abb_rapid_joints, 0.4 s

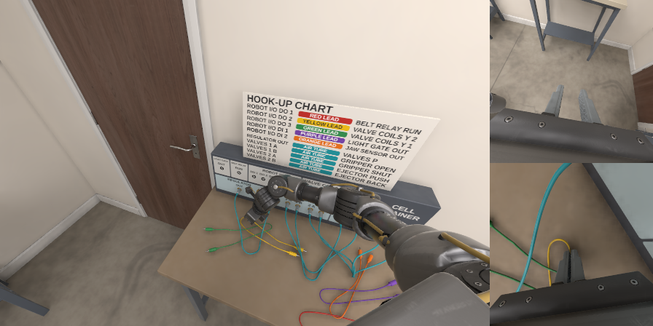R joints 48 31 -66 70 -52 -30 77, 600 -244 867, 30 16 -94, 47 -88 0, 2. L joints -55 15 71 129 -55 -36 82, 119 644 1042, 47 50 -73, 73 -68 0, 30. Torso joints 921. Base. Head -21 40. Camera 129 -31 1627, 71 -28 -64, -36 -93 0
T_ROB_R: MoveAbsJ [48.0,31.2,-66.4,70.1,-52.2,-29.6,77.0], vmax, fine, tool0;
T_ROB_R: g_MoveTo 2.3;
T_ROB_L: MoveAbsJ [-55.4,15.0,70.7,129.3,-54.8,-36.0,81.7], vmax, fine, tool0;
T_ROB_L: g_MoveTo 29.8;
Set_torso [921.3];
Set_base [0.0,0.0,0.0];
Set_head [-21.3,40.0];

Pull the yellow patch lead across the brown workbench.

T_ROB_R: MoveAbsJ [47.4,35.1,-62.1,89.1,-58.5,-37.2,91.4], vmax, fine, tool0;
T_ROB_R: g_MoveTo 0.0;
Set_base [0.1,0.0,0.0];
